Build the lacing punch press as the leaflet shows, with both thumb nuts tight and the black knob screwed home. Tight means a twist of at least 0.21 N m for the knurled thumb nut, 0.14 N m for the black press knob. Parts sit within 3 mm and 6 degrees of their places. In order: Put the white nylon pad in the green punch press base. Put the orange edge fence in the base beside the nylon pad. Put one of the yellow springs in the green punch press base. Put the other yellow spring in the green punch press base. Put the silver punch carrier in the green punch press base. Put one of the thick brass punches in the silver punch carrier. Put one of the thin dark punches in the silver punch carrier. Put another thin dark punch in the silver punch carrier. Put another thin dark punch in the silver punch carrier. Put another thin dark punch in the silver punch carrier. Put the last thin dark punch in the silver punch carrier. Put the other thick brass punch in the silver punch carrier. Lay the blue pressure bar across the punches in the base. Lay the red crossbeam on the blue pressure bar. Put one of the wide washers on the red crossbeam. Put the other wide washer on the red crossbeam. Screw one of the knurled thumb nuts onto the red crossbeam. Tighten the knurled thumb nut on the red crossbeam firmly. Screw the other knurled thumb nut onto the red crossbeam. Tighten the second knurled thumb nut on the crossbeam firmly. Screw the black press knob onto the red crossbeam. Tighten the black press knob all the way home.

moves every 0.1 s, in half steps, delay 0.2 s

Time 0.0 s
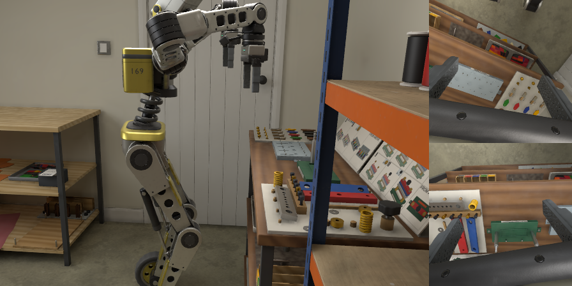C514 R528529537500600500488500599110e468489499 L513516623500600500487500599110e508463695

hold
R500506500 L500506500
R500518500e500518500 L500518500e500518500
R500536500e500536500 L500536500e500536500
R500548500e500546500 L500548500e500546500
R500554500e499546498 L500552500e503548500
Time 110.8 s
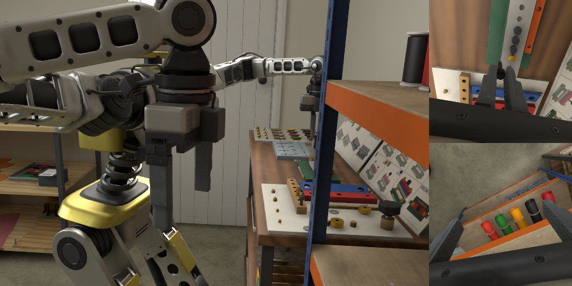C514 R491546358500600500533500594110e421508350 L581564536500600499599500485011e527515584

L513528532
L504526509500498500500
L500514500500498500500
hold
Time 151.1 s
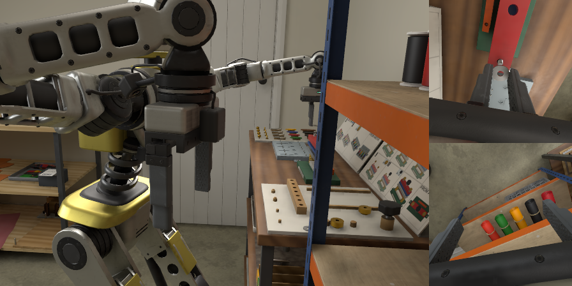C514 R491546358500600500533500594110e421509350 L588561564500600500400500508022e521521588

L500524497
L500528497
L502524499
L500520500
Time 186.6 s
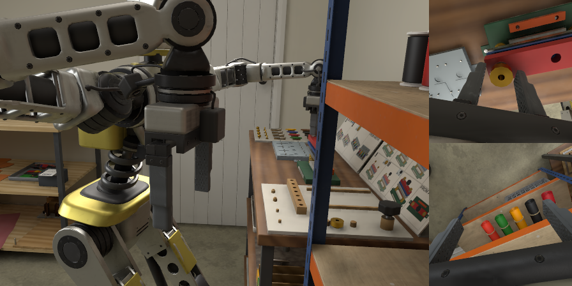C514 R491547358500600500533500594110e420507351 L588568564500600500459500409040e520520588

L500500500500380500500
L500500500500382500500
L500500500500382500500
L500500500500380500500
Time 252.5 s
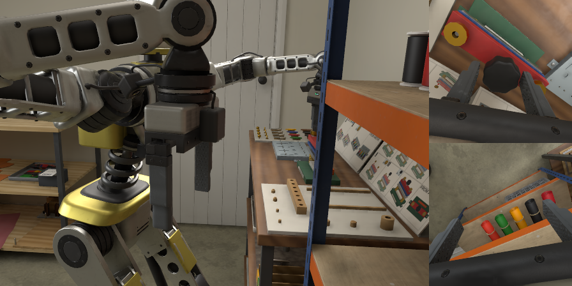C514 R491546358500600500533500594110e420506351 L587561545500600500456500590056e526515584

L500498500499386498500
L499502498499386498500
L500502500500386500500
L500500500498386501500
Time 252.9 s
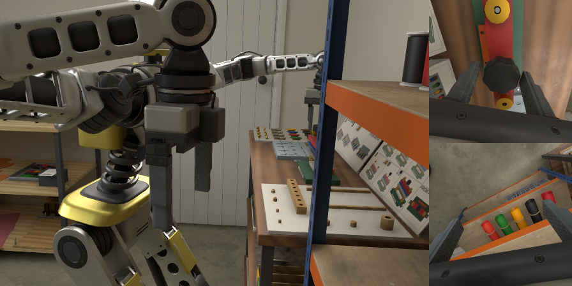C514 R491546358500600500533500594110e420507351 L586561545501600500404501527056e526514584

L500498500497386500500
L498500501500386500500e500498500
L500500500500386500500
L500500500500386500500
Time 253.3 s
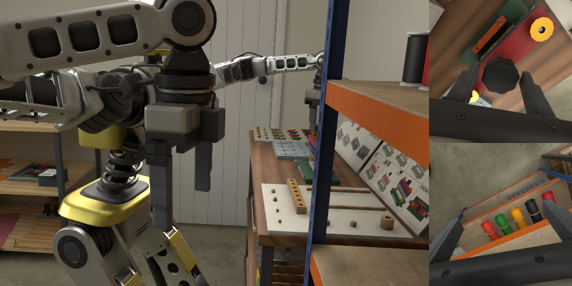C514 R491546358500600500533500594110e420507351 L586561545500600500416500446056e526515584

L500500500500386500500
L500500500500386500500e496492501
L500500500499386498500
L500498500499386498500
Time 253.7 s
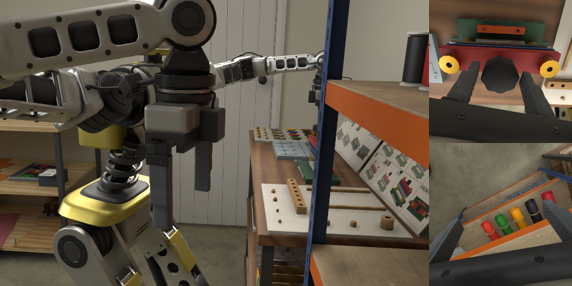C514 R491546358500600500533500594110e420507351 L586561545500600500485500401056e526515584

L500500500498386501500
L500500500498386501500
L500500500500386500500
L500500500500386500500
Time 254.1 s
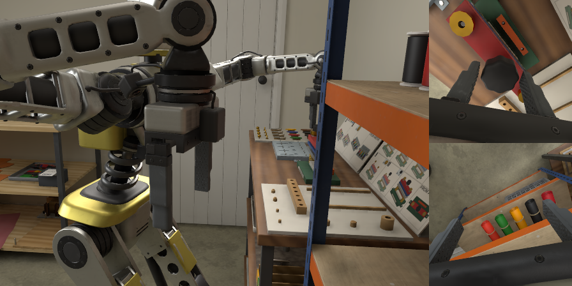C514 R491546358500600500533500594110e421507350 L586561545500600500564499423056e526514584

L500500500500386500500e502496499
L498500501498388501500
L500500500498408501500
L500500500498434501460
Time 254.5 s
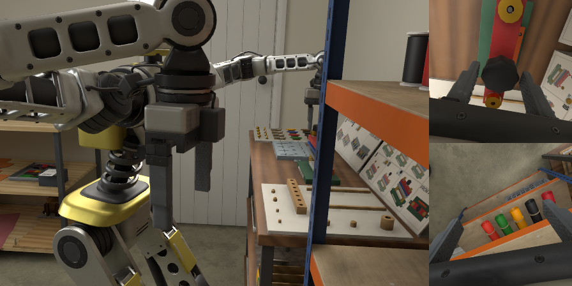C514 R491546358500600500533500594110e421507350 L586561545500600500600500497056e526514584

L500500500500466500460
L500500500500488500460
L500500500500498500490
L500500500500504500490
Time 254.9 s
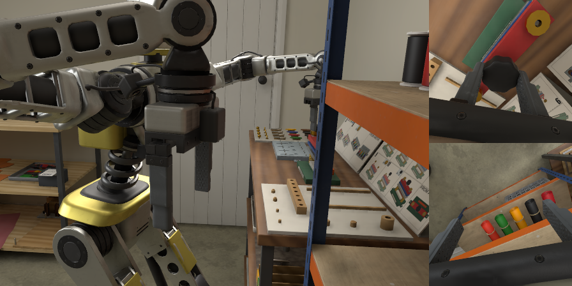C514 R491546358500600500533500594110e420507350 L586561545500600500593500537044e526514584

L500500500500524500490
L500500500500550500500
L500500500500580500500e499492498
L500502500502602499500
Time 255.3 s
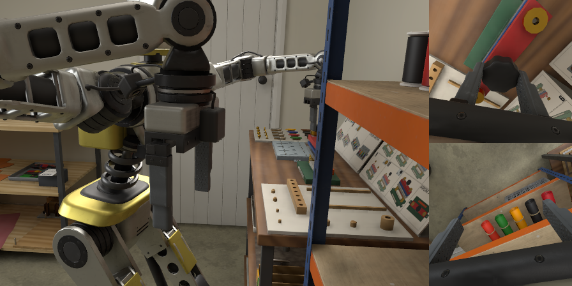C514 R491546358500600500533500594110e420507350 L586561545500600500597500526044e526514584

L500502500502612499500
L500502500500614500500
L500502500500614500500
L500500500500614500500
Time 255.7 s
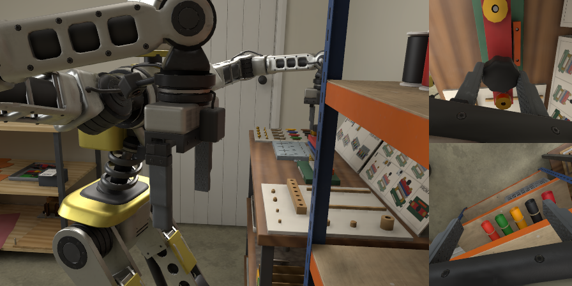C514 R491546358500600500533500594110e421508350 L586561545500600500588500453044e526514584

L500500500500614500500e500496500
L500500500500614500500
L500500500500616500500
L500500500500616500500
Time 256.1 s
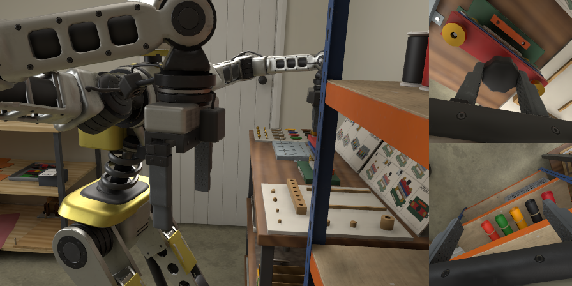C514 R491546358500600500533500594110e421507350 L586561545500600500524500403044e526514584

L500500500500614500500
L500500500500614500500
L500500500500614500500e498498501
L500500500500614500500
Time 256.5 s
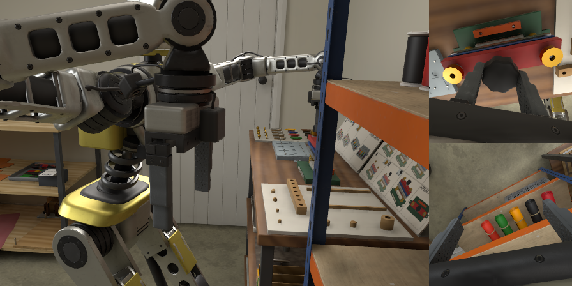C514 R491546358500600500533500594110e421507350 L586561545500600500443500418044e526515584

L499500498500614500500
L499500498500616500500
L499500498500616500500
L499500498500614500500e497494500
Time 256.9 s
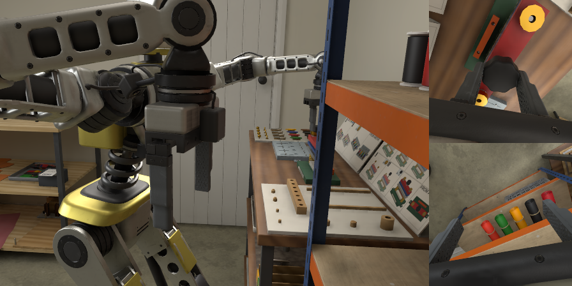C514 R491546358500600500533500594110e420507350 L586561545500600500402500478044e526515584

L499500498500614500500
L499500498500614500500
L499500498500616500500
L499500498500616500500
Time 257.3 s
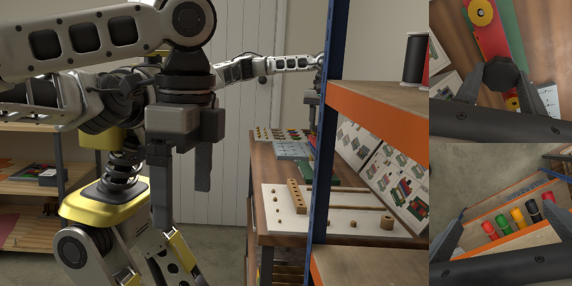C514 R491547358500600500533500594110e421508350 L586561545500600500419500559044e526515584

L499500498500614500500
L499500498500610500500
L499500498500592500500e502496499
L499500498500566500500
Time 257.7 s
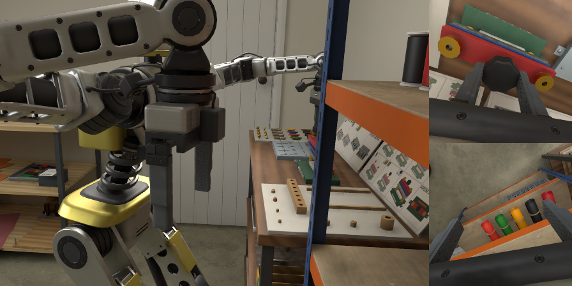C514 R491546358500600500533500594110e421508350 L586562545500600500491500600044e526515584

L499500498500536500500
hold
hold
hold
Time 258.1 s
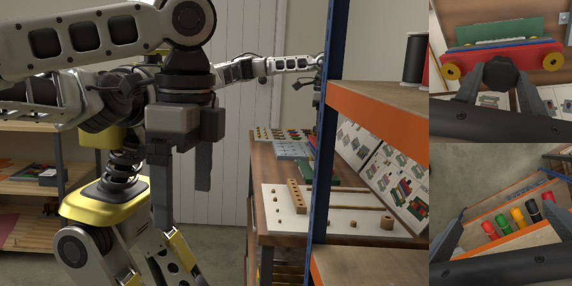C514 R491546358500600500533500594110e421507350 L586562545500600500541500591044e526515584

L500500500500500500512
hold
hold
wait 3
L500500500500486500500
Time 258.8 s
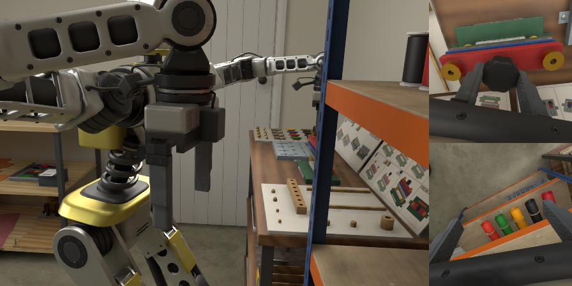C514 R491546358500600500533500594110e421507350 L586562545500600500542500591052e526515584

L500500500500464500500
L500500500500436500500
L500500500500408500500
L498500501498392501500
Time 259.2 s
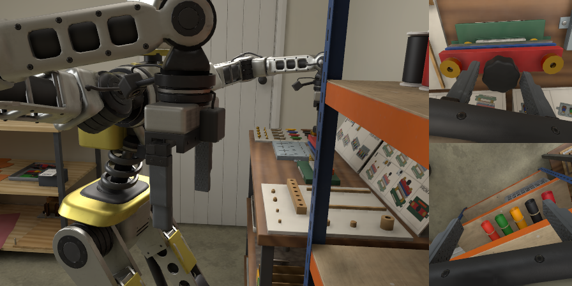C514 R491546358500600500533500594110e421507350 L586562545500600500530500595056e526515584

L500500500498386501500e497492500
Re498496501 L500500500500386500500
L500498500500386500500
L500500500500386500500
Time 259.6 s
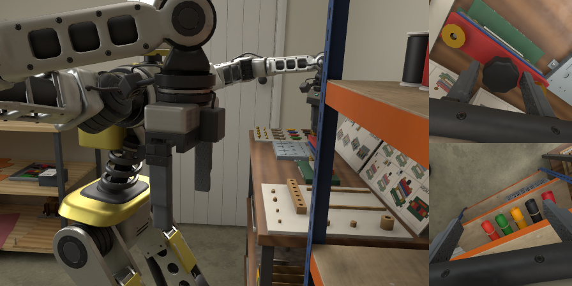C514 R491546358500600500533500594110e421508350 L586562545500600500457500590056e526515584

L500502500500386500500
L500500500500386500500
L500500500500386500500
L500500500500386500500
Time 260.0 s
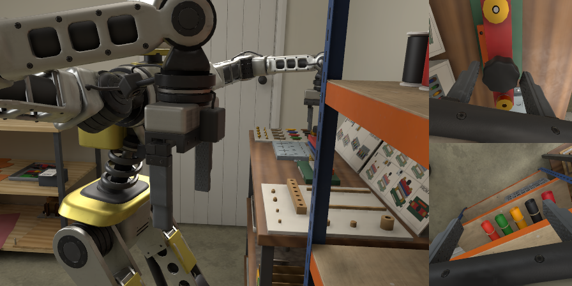C514 R491547358500600500533500594110e420507351 L586562545500600500404500528056e526514584

L500500500500386500500
L500500500500386500500
L500500500500386500500
L500500500499386498500e497492500
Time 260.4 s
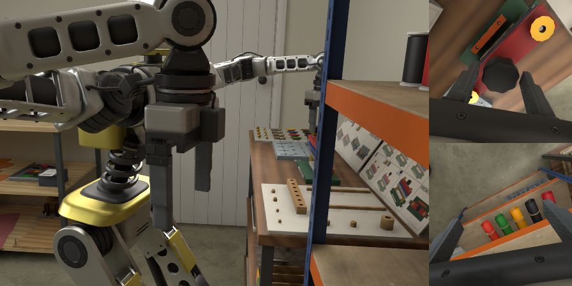C514 R491546358500600500533500594110e420507351 L586562545500600500415500447056e526515584

L500500500499386498500
L500498500500386500500
L500500500501386502500
L500500500500386500500
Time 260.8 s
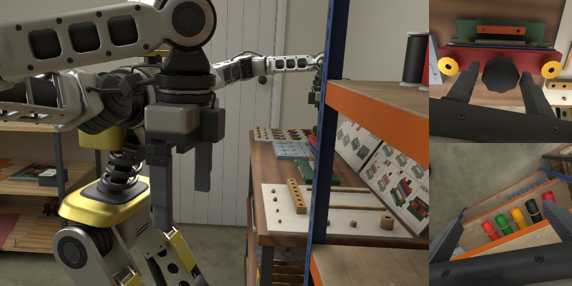C514 R491547358500600500533500594110e421508350 L586562545501600500484500401056e526514584

L500500500500386500500
L500500500500386500500
L500500500500386500500
L499500498500386500500e498496501
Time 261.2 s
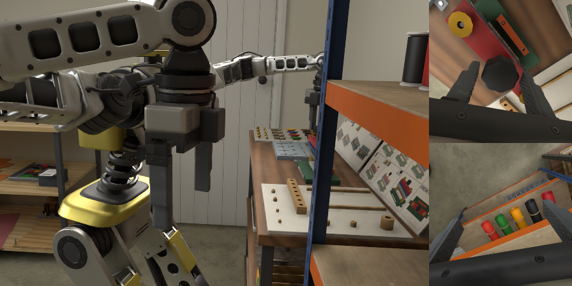C514 R491546358500600500533500594110e421507350 L586562545500600500563500422056e526515584

L500500500500386500500
L500500500500398500500
L500500500500422500500
L500500500500450500460
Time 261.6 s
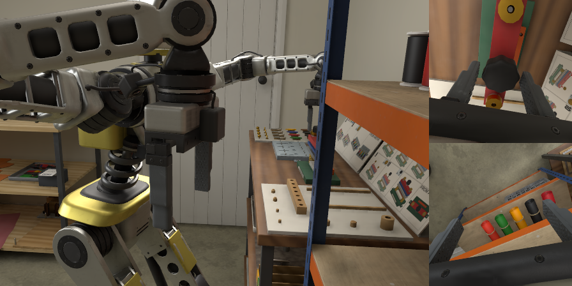C514 R491546358500600500533500594110e420507350 L586562545500600500600500496056e526514584

L500500500500478500460
L500500500500494500460
L500500500500500500490
L500500500500514500490
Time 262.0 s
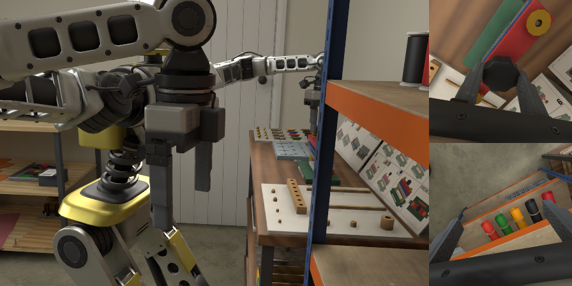C514 R491546358500600500533500594110e420507351 L586562545500600500594500535044e526514584

L500502500500536500490
L500502500500564500500e500498500
L500502500500592500500
L500502500500608500500
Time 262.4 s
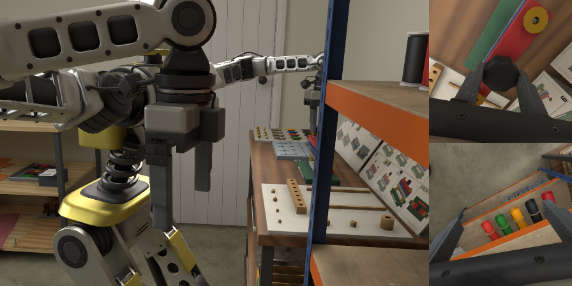C514 R491546358500600500533500594110e420507350 L586562545500600500597500524044e526515584

L500502500500612500500
L500502500500614500500e497494500
L500502500500614500500
L500502500500614500500
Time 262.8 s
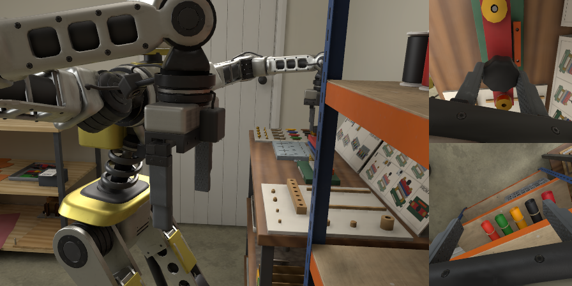C514 R491546358500600500533500594110e420507351 L586562545500600500588500452044e526515584

L500502500500614500500
L500502500500614500500
L500502500500614500500
L500502500500614500500
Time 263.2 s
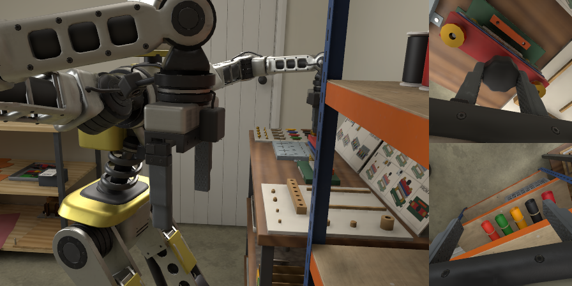C514 R491546358500600500533500594110e421508350 L586562545500600500523500403044e526515584

L500502500500614500500e502496499
L502502499500614500500
L502502499500614500500
L499502498500614500500
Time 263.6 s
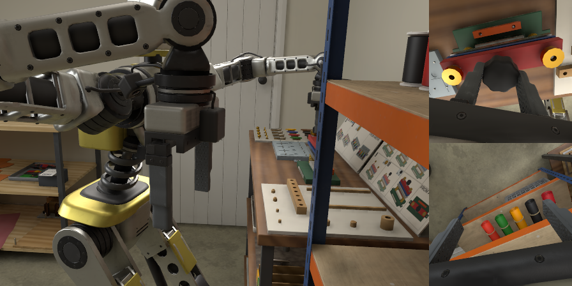C514 R491546358500600500533500594110e421507350 L586562545500600500442500418044e526515584

L499502498500614500500
L499502498500616500500e502498499
L499502498500614500500
L499502498500614500500
